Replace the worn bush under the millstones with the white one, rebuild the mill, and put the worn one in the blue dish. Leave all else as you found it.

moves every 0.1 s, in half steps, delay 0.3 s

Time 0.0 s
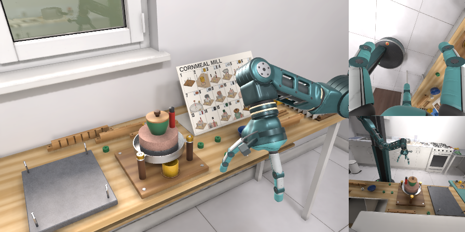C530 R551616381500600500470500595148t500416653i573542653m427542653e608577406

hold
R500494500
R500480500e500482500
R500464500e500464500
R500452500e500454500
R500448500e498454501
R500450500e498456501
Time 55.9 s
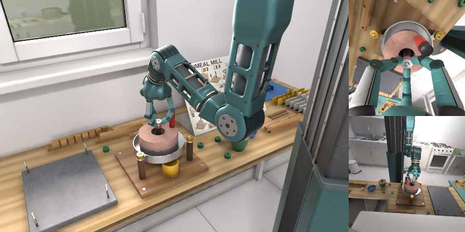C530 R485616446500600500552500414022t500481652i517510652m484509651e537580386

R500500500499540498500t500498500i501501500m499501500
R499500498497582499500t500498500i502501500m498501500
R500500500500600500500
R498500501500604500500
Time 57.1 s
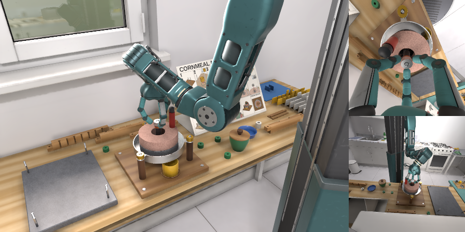C530 R484616446500600500443500418032t500476652i521512652m479512652e525578394

R500500500500502500500t500505500
Rt500501500i496497500m504498500
R500500500500502500500t500502499i498499499m501500499
Rt500508497i491495496m508495496
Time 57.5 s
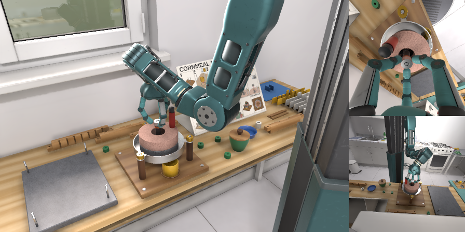C530 R484616446500600500443500418027t500478653i519511653m481511652e525578394

R500500500500496500500t500514494i484491491m515491492
R500500500500458500500t500517492i480488488m520489489
R499500498500418500500
R499500498501400502500
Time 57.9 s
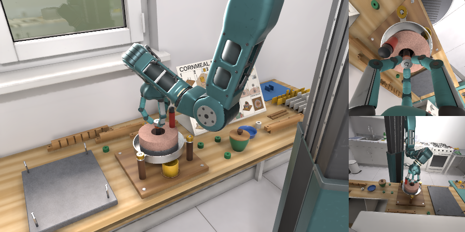C530 R485616446500600500442500418023t500480653i517510652m483510652e525578394

R499500498501396502500
R499500498501394502500
R500500500501402502500
R500498500501440502500
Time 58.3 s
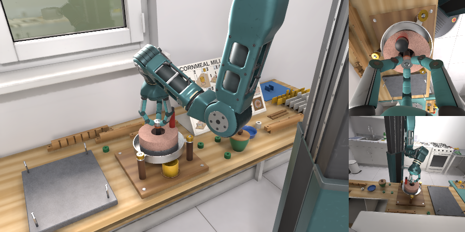C530 R485616446500600499497499400022t500481652i517510652m484509651e531580390

R500498500501478502500
hold
hold
R500498500500500500500t500512495i485491492m514492493
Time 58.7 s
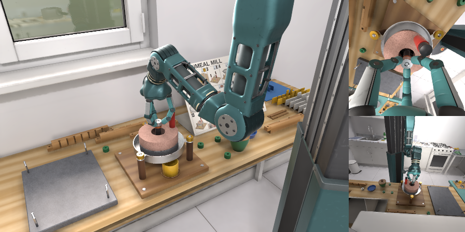C530 R485616446500600500551500414022t500481652i517510652m484509652e537580386

R500498500500498500500t500504498i495497498m505497498
Rt500499500i501500500m499500500
R500500500500504500500t500499500i501501500
R499500498499540498500t500498500i501501500m499501500
R499500498499582498500t500498500i501501500m498501500
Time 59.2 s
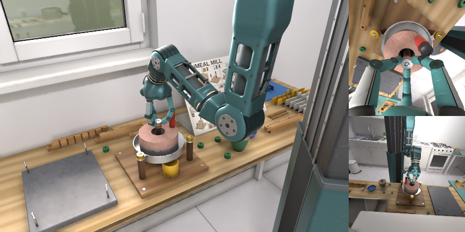C530 R485616446500600500552500415023t500480652i517510652m483510652e537580386

R500500500500600500500t500498499i502501499
R500500500500604500500
R498500501500604500500t500499500i501501500
R498500501500596500500m499501500
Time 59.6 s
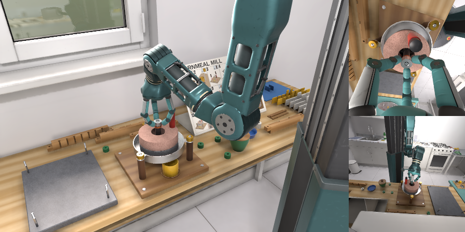C530 R485616446500600500506500400029t500477652i519511652m481511652e533580388

R498500501499560498500i501501501
R498500501499522498500
hold
hold
